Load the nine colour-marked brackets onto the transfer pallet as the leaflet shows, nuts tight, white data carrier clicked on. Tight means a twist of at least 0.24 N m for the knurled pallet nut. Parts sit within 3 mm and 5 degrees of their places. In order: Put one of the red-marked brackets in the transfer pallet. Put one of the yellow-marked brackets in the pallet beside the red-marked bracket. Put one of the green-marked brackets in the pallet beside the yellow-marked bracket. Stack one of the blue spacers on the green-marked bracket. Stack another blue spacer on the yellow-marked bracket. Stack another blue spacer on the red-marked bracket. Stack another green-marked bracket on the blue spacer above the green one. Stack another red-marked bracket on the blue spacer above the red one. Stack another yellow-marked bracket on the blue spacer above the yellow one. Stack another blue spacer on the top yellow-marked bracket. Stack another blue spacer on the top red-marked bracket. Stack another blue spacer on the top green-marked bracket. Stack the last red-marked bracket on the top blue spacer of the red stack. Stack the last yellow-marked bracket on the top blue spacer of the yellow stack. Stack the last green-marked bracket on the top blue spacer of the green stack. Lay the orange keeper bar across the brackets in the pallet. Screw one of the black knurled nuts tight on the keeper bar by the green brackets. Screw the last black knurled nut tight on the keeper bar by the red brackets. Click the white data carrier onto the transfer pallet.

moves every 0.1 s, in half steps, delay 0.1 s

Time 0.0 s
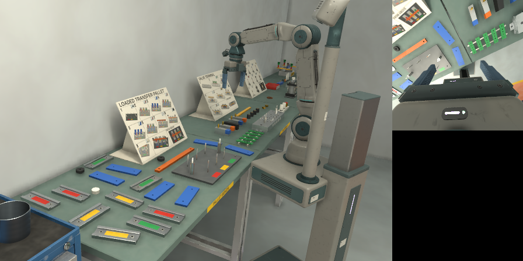C520 R553596694500600500578500562110e617525634

hold
R500494500
R500482500e500482500
R500464500e500464500
R500450500e500452500
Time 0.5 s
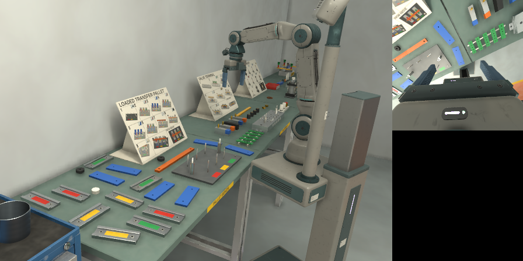C520 R553592694500600500578500562110e617521634

R502446501e501454498
R500448500e500456500
R500452500e500456500
R500456500e500456500
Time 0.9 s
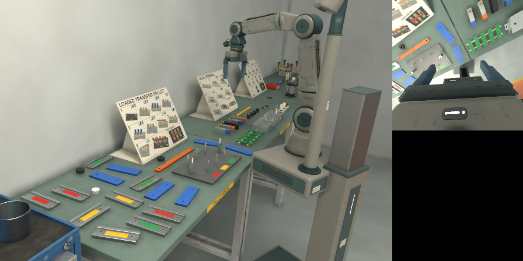C520 R553582694500600500578500562110e617514634

R500462500e500456500
R500476500e499462502
hold
hold
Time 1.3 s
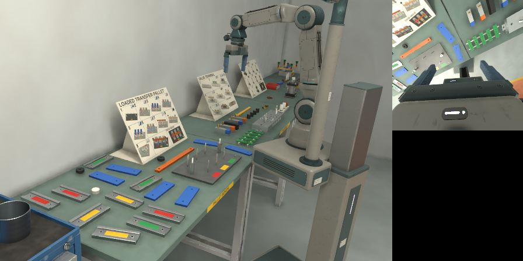C520 R553576694500600500578500562110e617505634

hold
hold
hold
hold
B497500505
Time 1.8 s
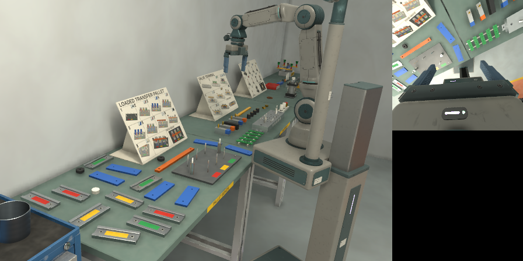C520 R553576694500600500578500562110e617505634

B492500515
B486500528
R502498496 B480499540
B474499551
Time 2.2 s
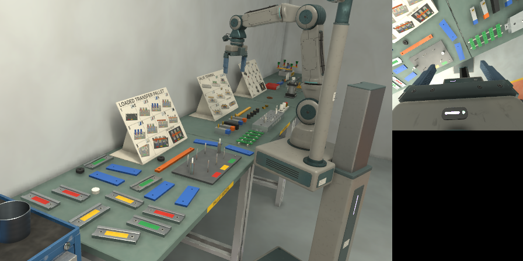C520 R551576687500600500575500566110e618505632

R499498497 B469498560
B465498568
B461497575
R501500498 B459497579
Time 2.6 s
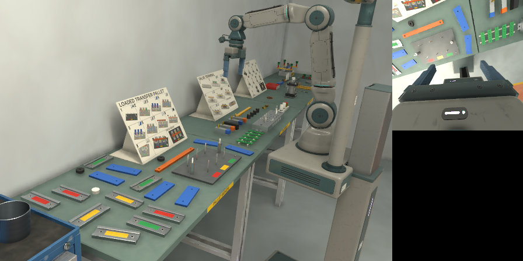C520 R548576657500600500561500580110e625505615

B457497583
B456496584
B456496585
B457496582
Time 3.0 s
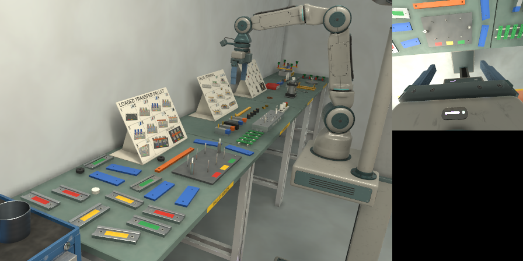C520 R552576621500600500540500592110e637505599

B459497576
B462497570
B466498564
R499500502 B470498557
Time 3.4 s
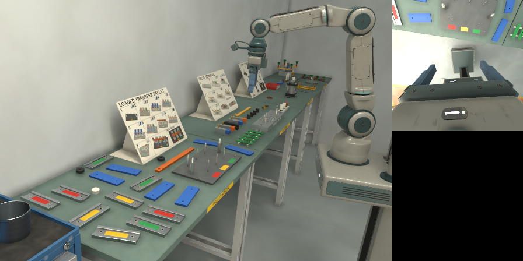C520 R563576591500600500520500598110e651505587

B476498546
B481499536
R498500504 B487499523
B494499512
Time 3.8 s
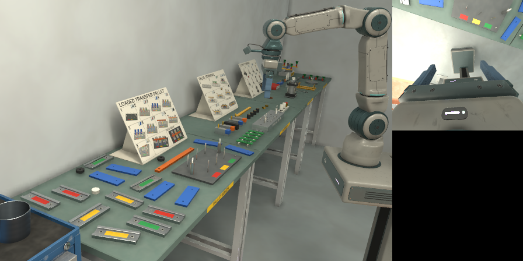C520 R571576578500600500510500599110e658505583

R498500504 B503499508
B514499513
B527500527
R496502498 B539501543
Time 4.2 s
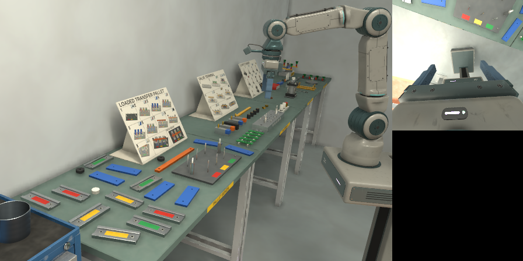C520 R567576575499600500507500600110e654505582

R497502497 B550502556
B558503562
B565504568
B569505572
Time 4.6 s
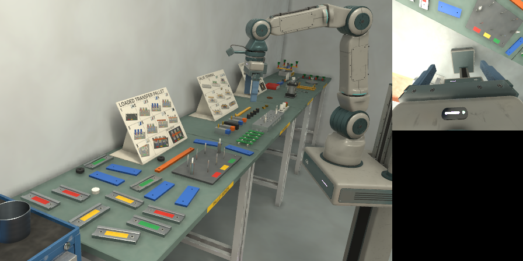C520 R551576559500600500494500600110e639505579

R499500497 B570505572
B568505569
B564505564
B558504557
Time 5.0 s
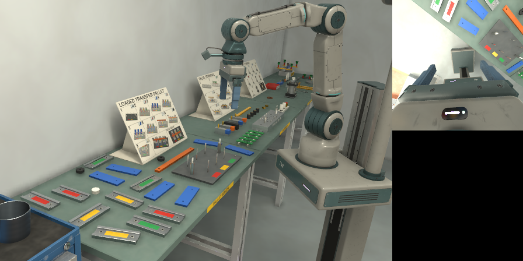C520 R530576532500600500475500597110e613505569

B549504547
B538503535
R503498503 B525502523
B512502508
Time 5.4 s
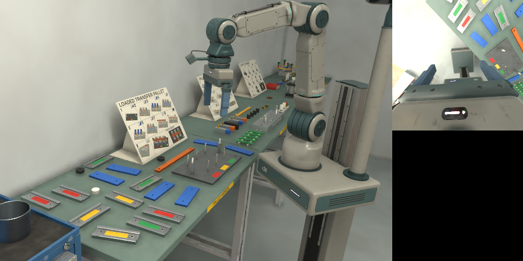C520 R519576512500600500462500592110e595505558

R502498505
hold
hold
hold
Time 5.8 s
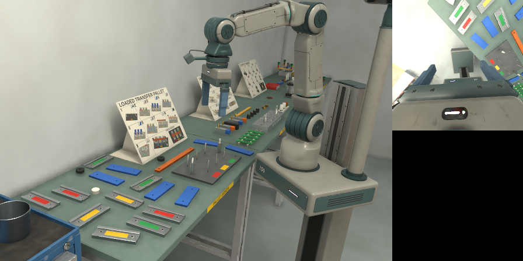C520 R518576511500600500462500592110e593505556

R490520502500504500494 B500500500
R481542505500508500471
R466570508500516500500
R458586508500522500487
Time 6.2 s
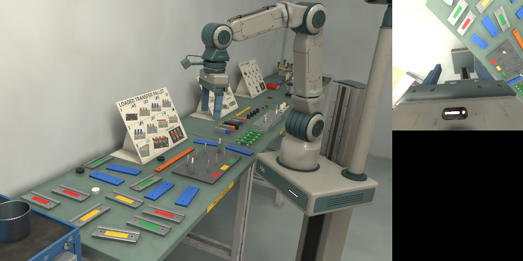C520 R516581512500600500465500594081e591505556

R455598509500526500500
R453600509500526500500
R453602509500526500500
R453602509499526502500
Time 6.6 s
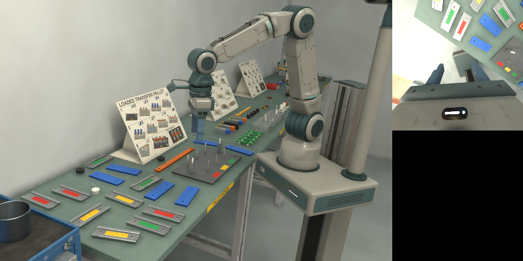C520 R506601514500600500482500598068e581509550

R453602509499526502500
R455602509500526500500
R452602510500526500500
R453602509500526500500
